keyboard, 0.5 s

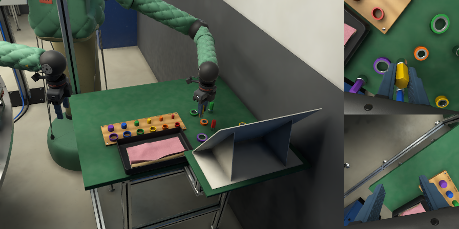R -367 760 893, 0 100 0, 5 0 100, 59. L 203 869 1079, 0 100 0, 67 0 74, 20. Base. Camera 1771, 5 64 76, 100 -7 0

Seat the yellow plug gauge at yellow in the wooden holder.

L> a105 s21 x10
